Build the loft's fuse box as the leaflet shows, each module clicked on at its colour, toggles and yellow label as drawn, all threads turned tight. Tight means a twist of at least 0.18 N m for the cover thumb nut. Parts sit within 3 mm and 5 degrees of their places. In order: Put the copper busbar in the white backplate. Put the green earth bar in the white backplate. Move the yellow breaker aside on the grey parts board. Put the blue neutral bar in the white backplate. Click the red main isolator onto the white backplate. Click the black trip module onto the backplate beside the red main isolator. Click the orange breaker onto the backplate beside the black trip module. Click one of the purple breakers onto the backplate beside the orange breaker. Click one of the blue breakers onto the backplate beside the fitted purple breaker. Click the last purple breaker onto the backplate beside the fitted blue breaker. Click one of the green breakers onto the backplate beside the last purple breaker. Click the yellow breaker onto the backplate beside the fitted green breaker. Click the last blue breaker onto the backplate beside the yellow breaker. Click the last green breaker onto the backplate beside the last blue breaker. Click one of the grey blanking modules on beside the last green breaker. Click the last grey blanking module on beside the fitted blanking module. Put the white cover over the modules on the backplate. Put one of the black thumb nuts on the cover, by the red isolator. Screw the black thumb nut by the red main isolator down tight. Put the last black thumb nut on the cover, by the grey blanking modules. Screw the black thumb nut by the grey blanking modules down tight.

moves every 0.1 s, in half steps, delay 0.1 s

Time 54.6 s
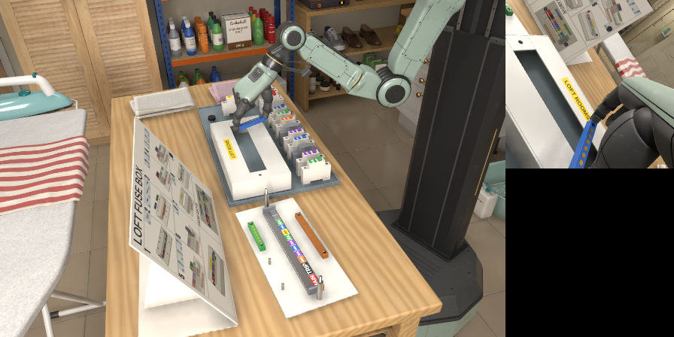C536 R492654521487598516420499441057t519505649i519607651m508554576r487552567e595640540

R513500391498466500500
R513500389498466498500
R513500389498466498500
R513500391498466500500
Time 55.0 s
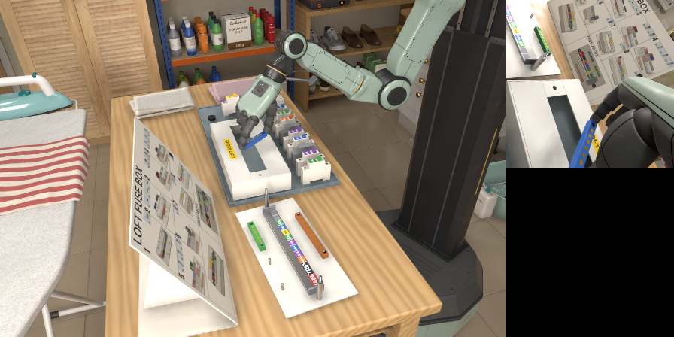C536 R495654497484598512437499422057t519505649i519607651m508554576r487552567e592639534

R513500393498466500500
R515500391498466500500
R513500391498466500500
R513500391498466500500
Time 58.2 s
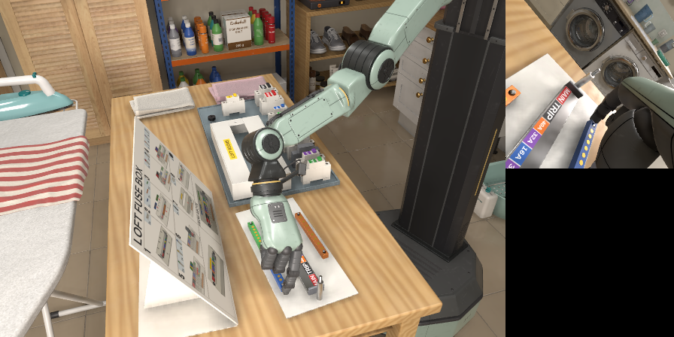C536 R505675400482598491535498406057t519505649i519607651m508554576r487552567e564599486

hold
hold
Rt501529498i503471498
R500502500t500510500i501490500
Rt500499500i500501500
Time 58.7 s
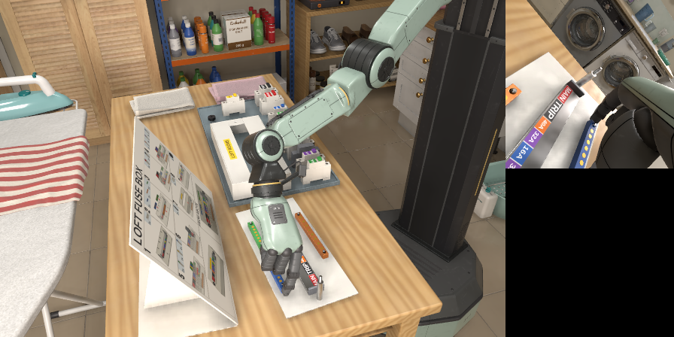C536 R505676400482598491535498406057t518505649i519607651m508554576r487552567e563598486

hold
Ri499501500
Rt501500500
Rt501498500i500502500
Rt501493500i500506500m500499504r500498503
Rt501492500i500507500m500498508r500497507
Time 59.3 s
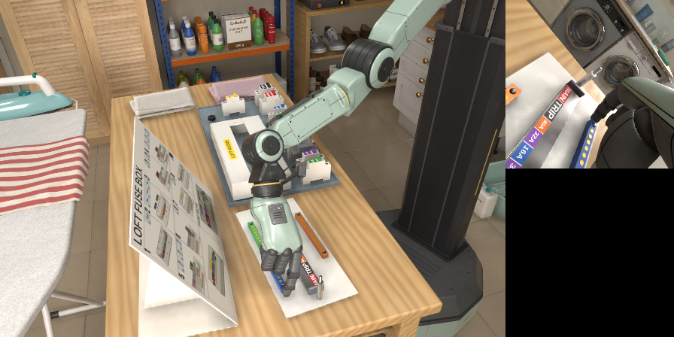C536 R505676400482598491535498406062t518502649i519611650m508554576r487552567e563599486

Rt501493500i500504500m500498509r500497509
R500492500t501502500i500498500m500499510r500498510
R500464502t501509500i501493500
R500440506t500511500i500490500
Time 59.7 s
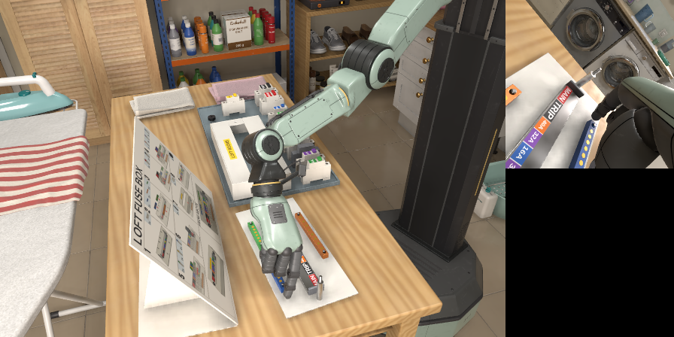C536 R505674400482598491535498406068t519496649i519614650m508552587r487548578e564599486

R501438518500504500500t500510500i500490500
R499446532500508498500t500510500i500490500
R500452540500510498500t500511500i500490500
R498460552502514498500t500510500i500490500
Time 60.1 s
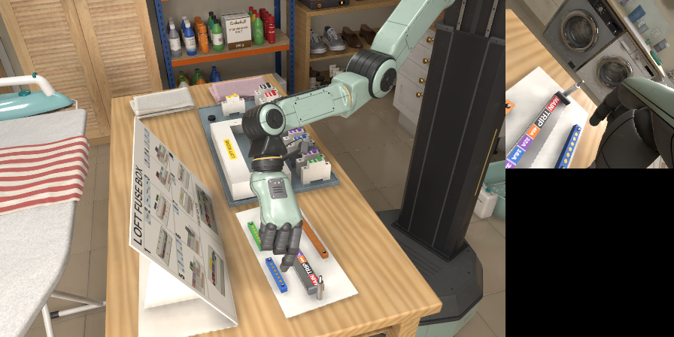C536 R505661405482598491532497405048t520510649i519601650m508552589r487548580e567607491

R501470568502518498500t500508500i500497500
R502478580502522496500t500502500i500496500
R500488594502526496500t500502500
R499494606502528496500t500505499i501490499m500500499r500500499
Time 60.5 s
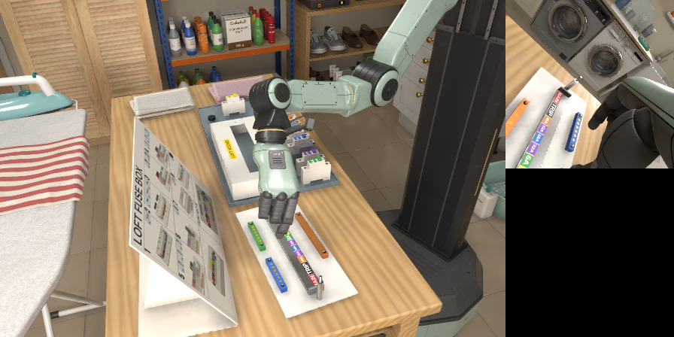C536 R506655420482598494517497402037t520518649i519595650m508552589r487548580e572618500

R499498612504528494500t500500499i500499500m500500501r500501500
R499500610504528494500t499500500
R499500610502530496500t500498500
R499502612502530496500
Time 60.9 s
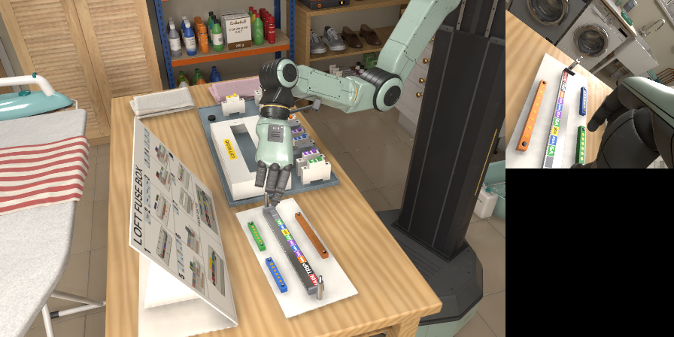C536 R506654444484599498496497400034t519519648i520592650m508552590r487549580e580629514

R499502612502528496500
R499500612502528496500r500499500
R499500612502530494500
R499502612502530494500
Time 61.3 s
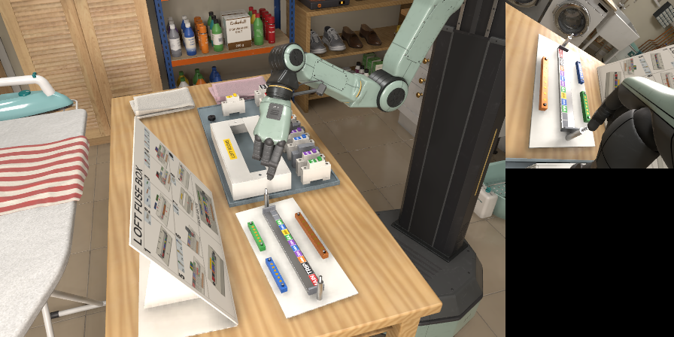C536 R506654469487599501474497404034t520519648i519593650m508552590r487548580e588636525

R499502612502530496500
R499500612502530496500
R499500612502528496500
R499502612500528496500
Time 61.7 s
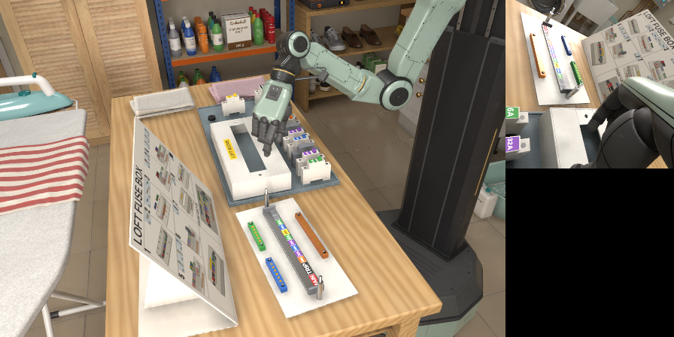C536 R507654490490599502455498411034t520519648i519593650m508552590r487548580e594640535

R499502612500530496500
R499500612502530496500
R499500612502530496500
R499500614500530496500
